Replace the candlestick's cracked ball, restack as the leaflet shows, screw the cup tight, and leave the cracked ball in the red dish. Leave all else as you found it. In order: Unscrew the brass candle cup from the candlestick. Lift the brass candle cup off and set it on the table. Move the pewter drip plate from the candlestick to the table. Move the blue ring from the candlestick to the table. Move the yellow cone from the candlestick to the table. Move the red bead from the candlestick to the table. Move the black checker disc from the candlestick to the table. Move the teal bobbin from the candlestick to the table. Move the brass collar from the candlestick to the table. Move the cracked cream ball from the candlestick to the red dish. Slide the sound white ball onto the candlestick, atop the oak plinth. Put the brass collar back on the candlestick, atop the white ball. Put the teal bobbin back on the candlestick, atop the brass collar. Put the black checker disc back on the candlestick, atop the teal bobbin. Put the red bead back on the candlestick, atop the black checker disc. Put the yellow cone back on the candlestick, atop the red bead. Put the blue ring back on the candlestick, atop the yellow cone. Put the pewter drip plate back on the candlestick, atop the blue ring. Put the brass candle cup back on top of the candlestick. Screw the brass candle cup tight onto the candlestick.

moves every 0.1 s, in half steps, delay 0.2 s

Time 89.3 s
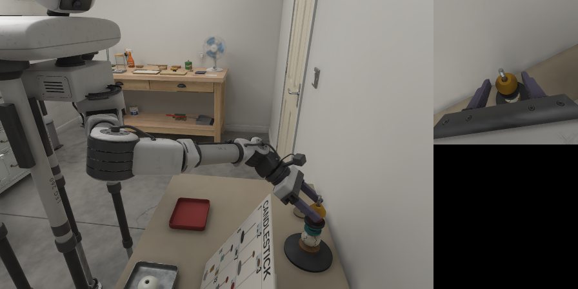C527 R569616384574558467459500409066e451559357

R502500499500500500460
R500502500500500500460
hold
R499500498500500500460
R499500498500500500490
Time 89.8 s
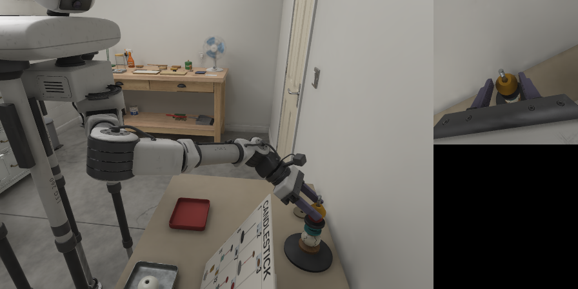C527 R569616384575558467459500409047e451559357

R500500500500500500490
R500500500500500500490
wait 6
R501498502
hold
hold
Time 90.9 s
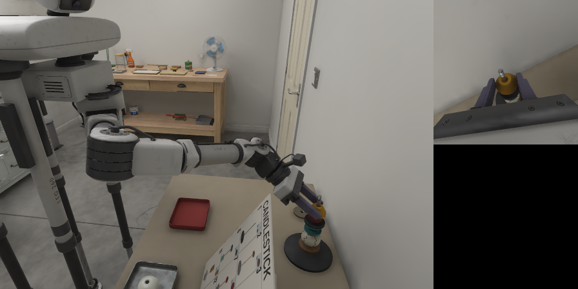C527 R569616384575558467459500409045e451559357

hold
R500480500
R500460500
R500436500
R500428500
R500432500
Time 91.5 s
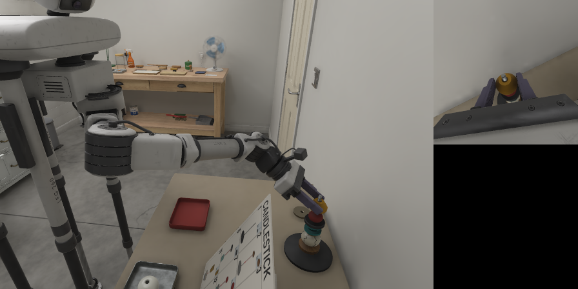C527 R569610384575558467459500409045e451557357

R500448500
R500470500
hold
hold
hold
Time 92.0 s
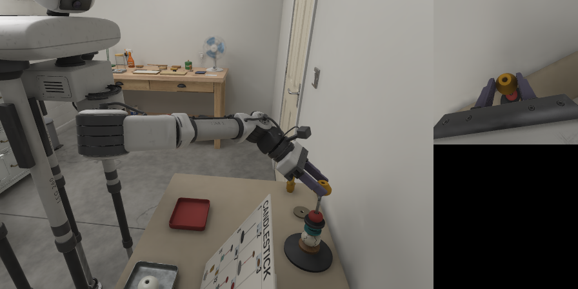C527 R569597384575558467459500409045e448548358

hold
R494496523500498500500
R489496551500496500500e509486509
R482500582500492500500
R477512598500490500500
R476530605500490500500
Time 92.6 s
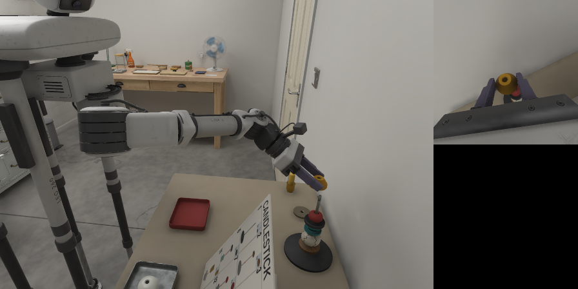C527 R567597391575558468461500408045e449547359

R479548602500490500500
R480568592500490500500
R482580582500492500500
R483588575500492500500e548548518
R484592572501492502500e548550522
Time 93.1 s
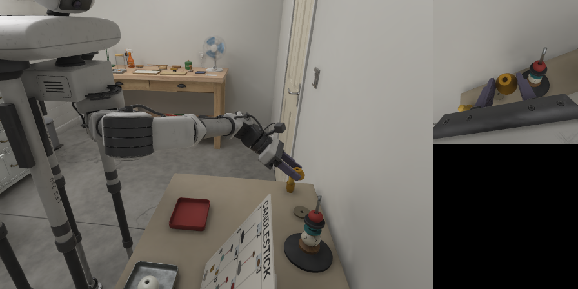C527 R561608415578558475469500405045e458551363

R484592572501492502500
R484592572500494500500
R483592567500494500500
R485594562500494500500
R490594541
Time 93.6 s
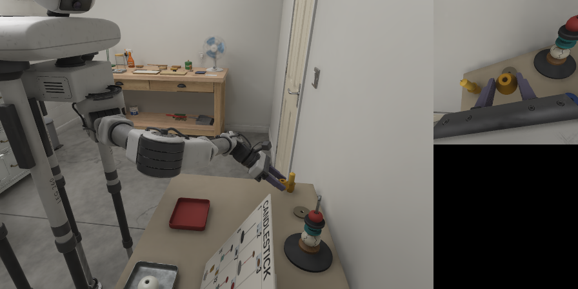C527 R557631433579558480475500403045e471565369

R496588522500496500500
R497568508
R499544503500500500517
R499520498
hold
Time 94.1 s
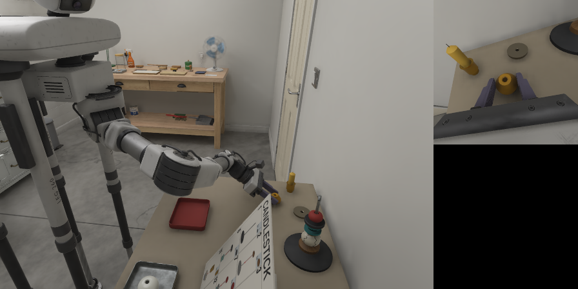C527 R555651441579558482478500402045e477581375

hold
R500500500
hold
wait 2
R494478501
R488454499500500500495
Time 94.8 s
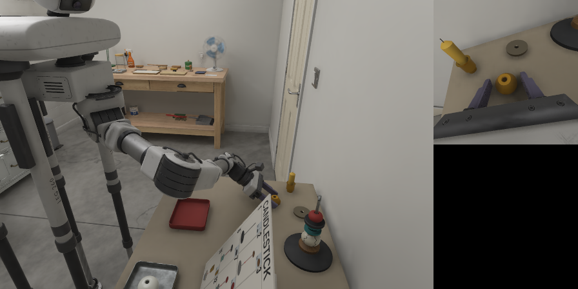C527 R555653441579558482478500403062e478582375

R488432477500502500500
R494426449500506500500
R502430422500508500500e454436459
R508442408500510500500
R510448398500512500500
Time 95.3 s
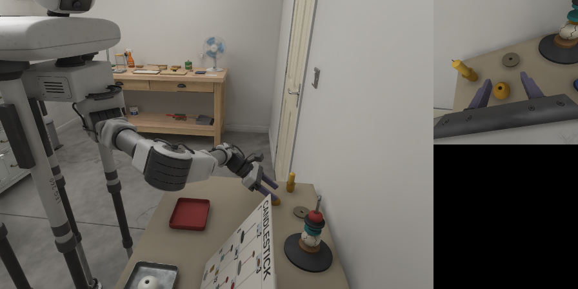C527 R553640434579558480475500403058e474574371

R511452397500512500500
R511448397500510500500
R512448399500510500500
R510448400500512500500
R511452404500510500500
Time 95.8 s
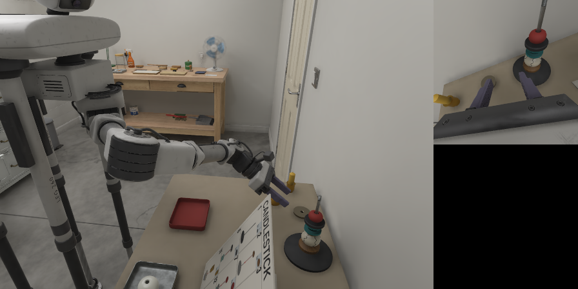C527 R556626409577558473466500406057e459562361

R507460419500508500500
R506470438500506500500
R503482467
R502494487500502500500
hold
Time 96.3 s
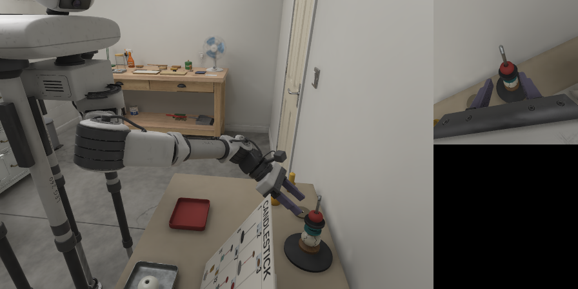C527 R558616389574558467460500409057e447553356

hold
hold
R519512492
R538522482
R551528477
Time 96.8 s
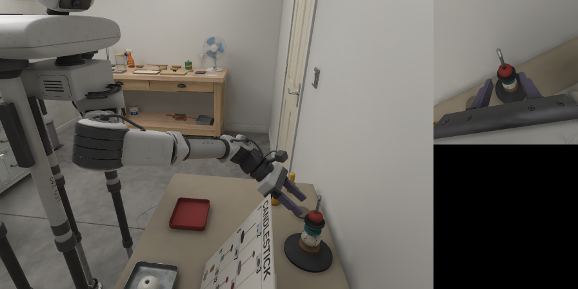C527 R558616388574558467459500409057e447553356

R548524479
R529514487
hold
hold
R498500501499500498460
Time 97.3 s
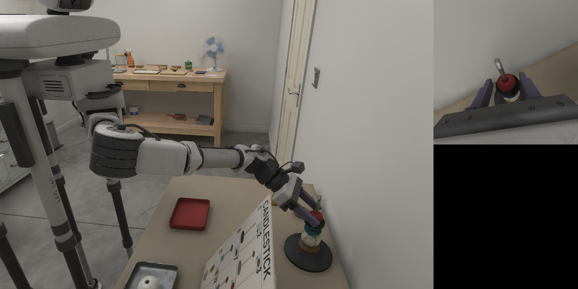C527 R569621384574558467459500409057e453558358

R500500500500500500460
R500500500500500500460
hold
R500500500500500500460
R500500500500500500490
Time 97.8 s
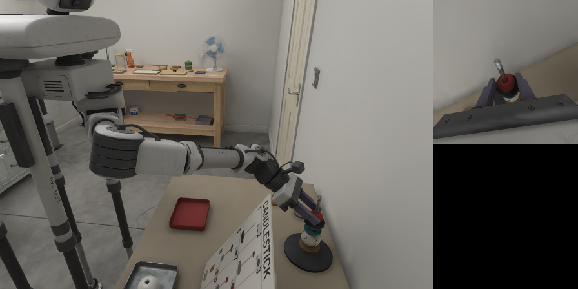C527 R568621384574558467459500409037e453558358

R500500500500500500490
R500500500500500500490
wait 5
R500476500
R500446500
R500416500e487440509
R500404500e483436511
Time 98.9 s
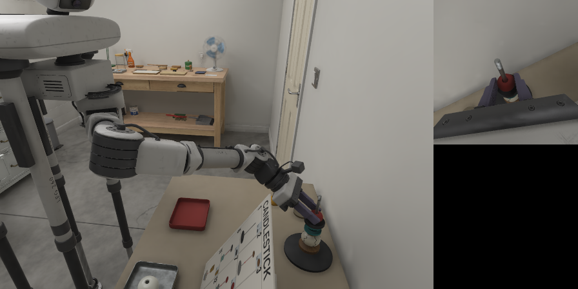C527 R568620384574558467459500409036e453557358

R501410502e484466504
R500430500e487490498
R499462498
hold
hold
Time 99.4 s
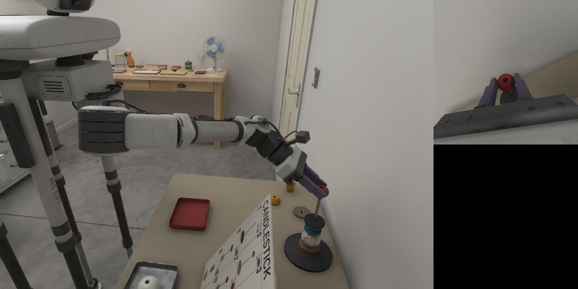C527 R568599384574558467459500409036e449547359

R503500501
hold
R495498512
R487494532500496500500
R478502557500494500500
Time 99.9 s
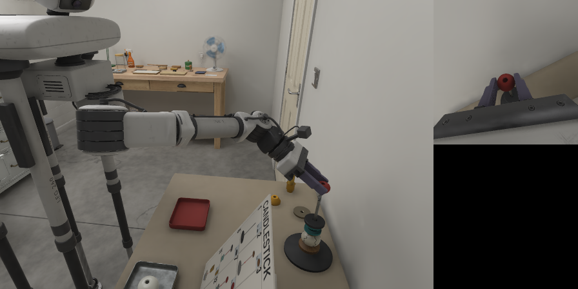C527 R569597384574558467459500409036e448547359

R470522577500490500500
R467550583500490500500
R471574574500492500500
R474590563500492500500
R477598555500492500500
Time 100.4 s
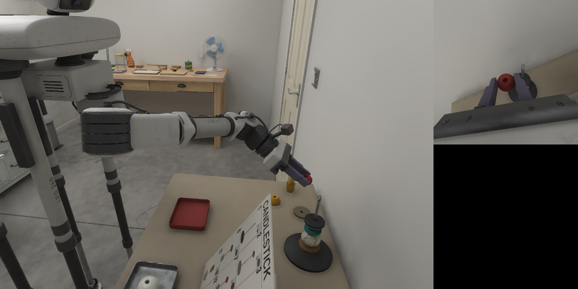C527 R562603400576558472465500406036e450548359

R479600550500494500500
R480600549500494500500
R482600548501494502500
R481602546501494502500e529564512
R485598535500496500500e528562515
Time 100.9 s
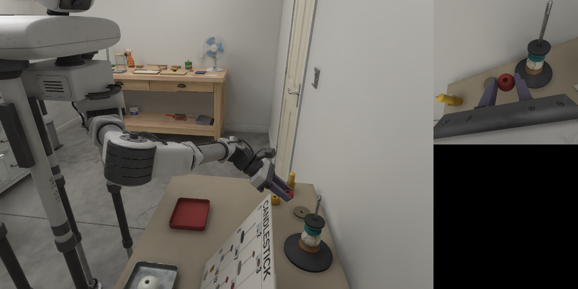C527 R556628414578558476471500404036e458563360

R491592521
R496576509
R498554501
R500532500500500500517
hold
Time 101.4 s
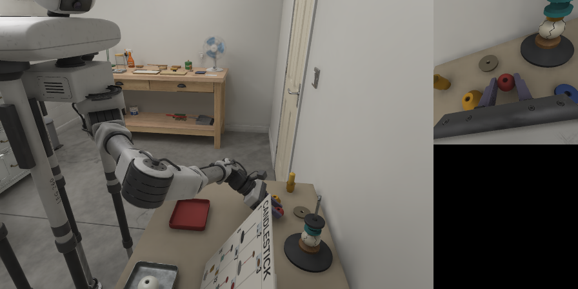C527 R554650420578558478473500404036e464579363

hold
hold
hold
hold
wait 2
R494482501
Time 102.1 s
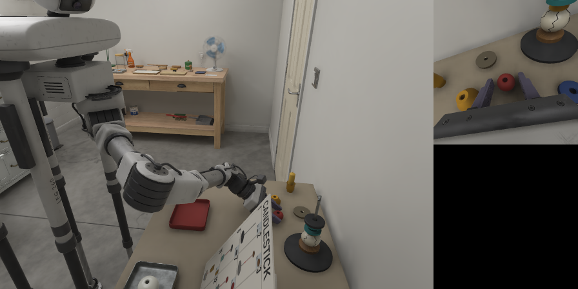C527 R554653420579558478473500404053e464582363

R489462501500500500521
R490438489500502500500
R494426471500504500500
R503426446500508500500
R513436430500510500500
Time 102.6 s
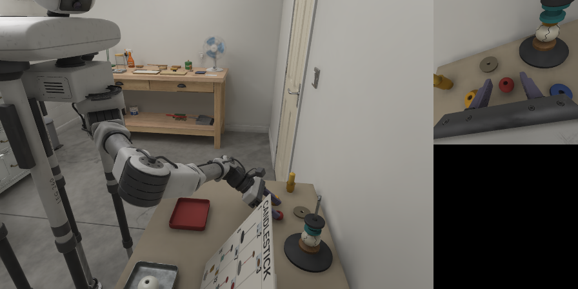C527 R552644419578558477472500404067e462577362

R519442420500510500500
R518442418500510500500
R519442420500510500500
R517446425500510500500
R515456438500508500500
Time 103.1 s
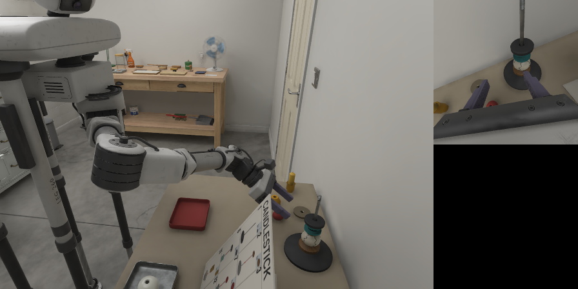C527 R555628401576558471464500407074e453564357

R509468452500506500500
R505480475500504500500
hold
R502500499
hold
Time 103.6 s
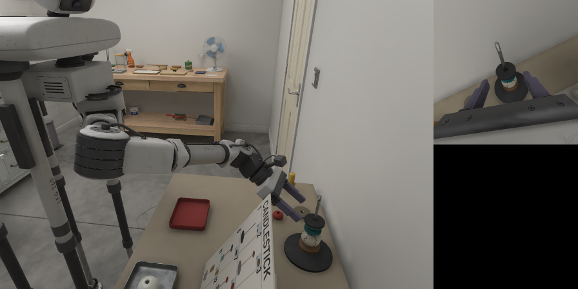C527 R558619389574558467459500409074e447557355

hold
hold
R519510492
R538520482
R549526477
R547524478
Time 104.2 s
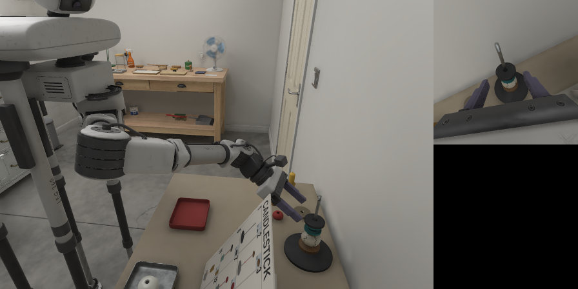C527 R559620388574558467459500409074e448558356

R529514487
R512506496
hold
R500500500500500500460
R500500500500500500460
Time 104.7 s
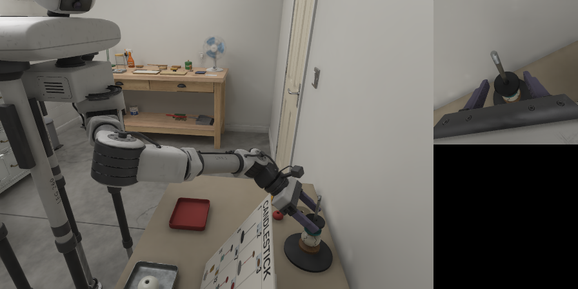C527 R569624384574558467459500409074e453562357

R500500500500500500460
hold
R500498500500500500460
R500500500500500500460
R500500500500500500490
R500500500500500500490
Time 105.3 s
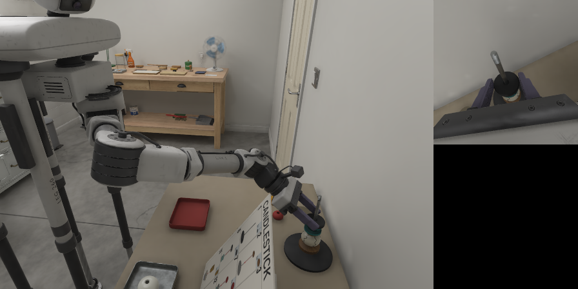C527 R569624384574558467459500409053e453562357

R500500500500500500490
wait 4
R500480500
R500460500
R500436500e491450505
R500424500
R500414500
R500418500
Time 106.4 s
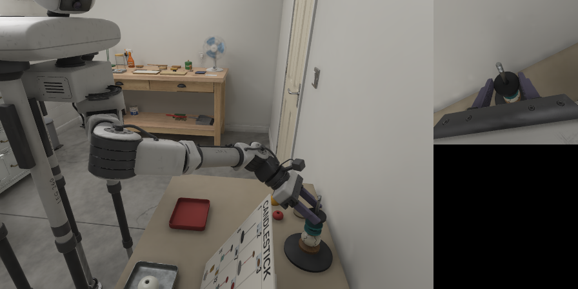C527 R568618384574558467459500409052e452557358

R500430500e488474502
R500448500e491502496
R500472500e495512494
hold
hold
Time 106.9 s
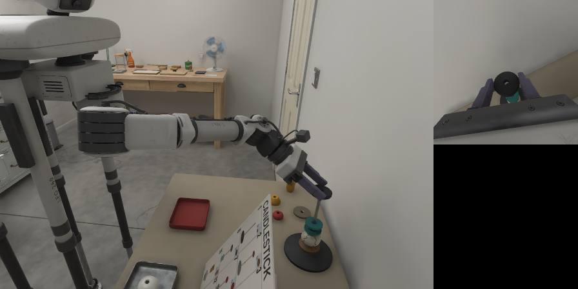C527 R568599384574558467459500409052e449548359

hold
R491494521500498500500
R479490542500496500500
R465500571500492500500
R458518588500490500500
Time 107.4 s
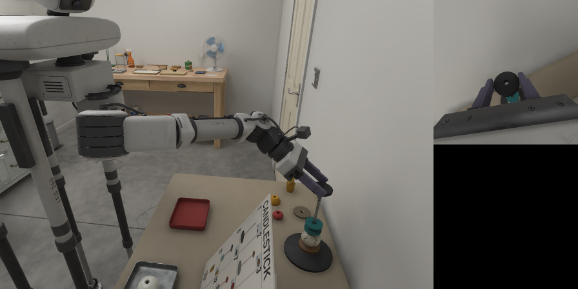C527 R568597385575558467459500409052e448548358

R457542595500490500500
R458556592500490500500
R460566587500492500500
R459568585500492500500e537530510
R461570584500492500500
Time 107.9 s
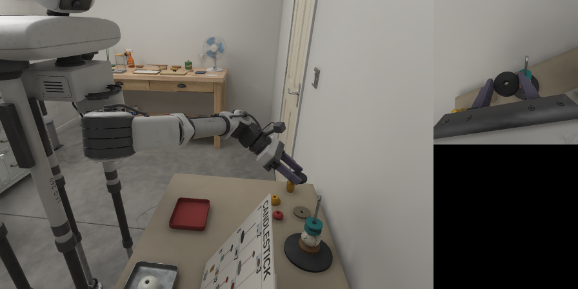C527 R558603406577558473467500406052e451550359

R461570584501490502500
R461570584501490502500
R461570584500490500500
R459570585500492500500
R459572585500492500500
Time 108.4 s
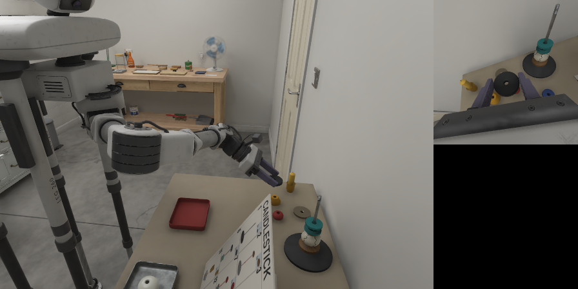C527 R547621427579558479474500403052e462560363

R461574581500492500500
R464576573500492500500
R475580552501494502500
R485582528501496502500
R496566509
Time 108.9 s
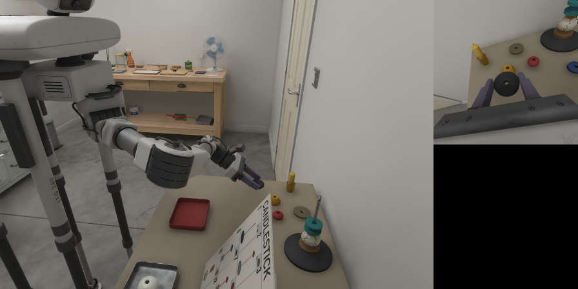C527 R538637446580558484480500402052e476575373

R499544503500500500518
R500520500
R498508501500500500500
hold
hold
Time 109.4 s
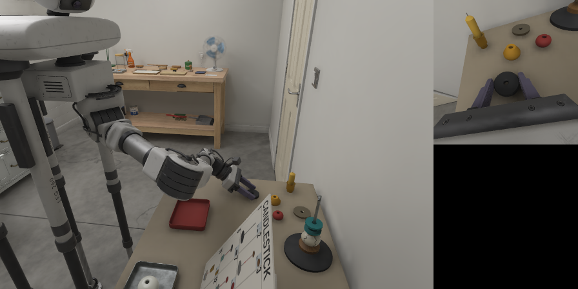C527 R536653451580558486482500402052e479585377

hold
hold
hold
R496480500
R492458497500500500496
R498438474500502500500
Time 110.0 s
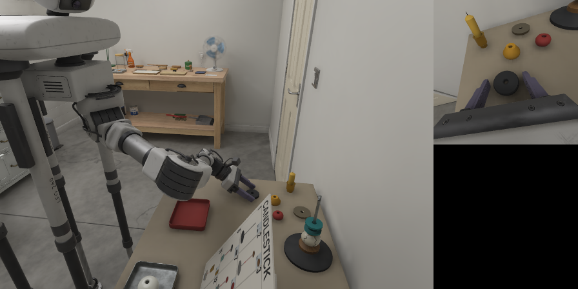C527 R535653451580558486482501402070e479585377

R510436445500506500500
R525448419500510500500
R535464407500512500500
R540472400500512500500
R542472399500510500500
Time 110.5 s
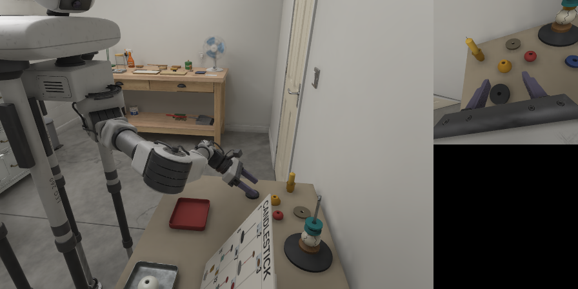C527 R537640442580558483479501402066e472575369

R541472397500510500500
R539472398500512500500
R539472398500512500500
R540472400500512500500e461466482
R540472400499512498500e469466489
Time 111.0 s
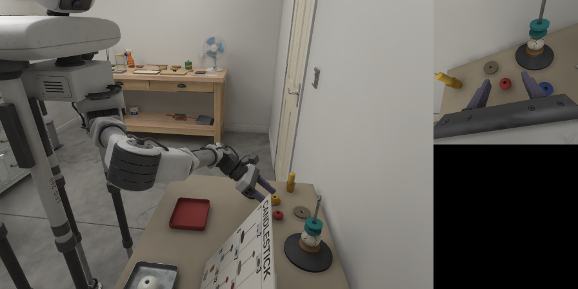C527 R547633417577558475469501405066e458566360

R537474406499510498500e473472492
R531480421500508500500e478484493
R523484440500506500500
R514490466500504500500
hold
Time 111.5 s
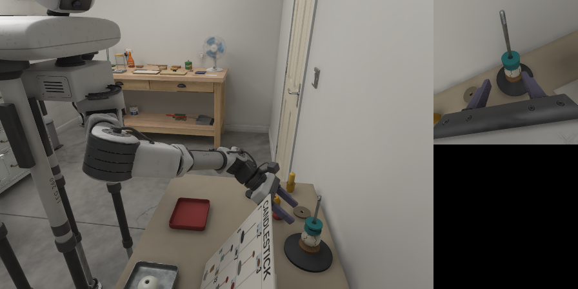C527 R556627393575558468461501408066e450559356

hold
hold
hold
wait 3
R519510492
R538520482
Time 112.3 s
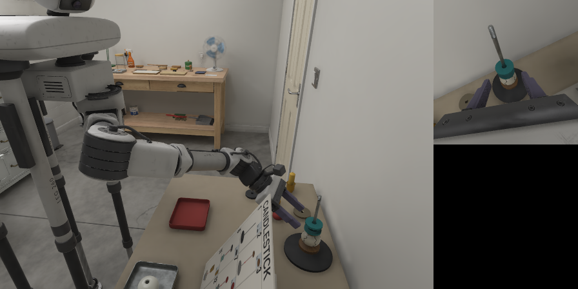C527 R558626389575558467459501409066e449558356

R551526477
R547524478
R529514487
R511504494
hold
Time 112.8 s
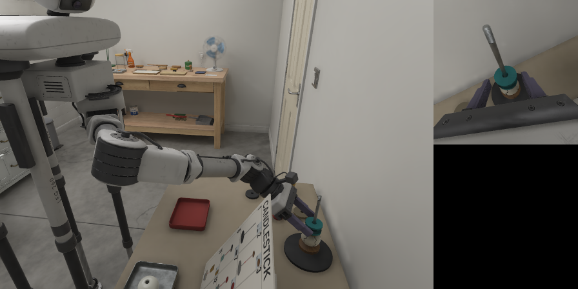C527 R567630385574558467459501409066e454562358

R499500498500500500460
R500500500500500500460
R500500500500500500460
hold
hold
R500500500500500500460
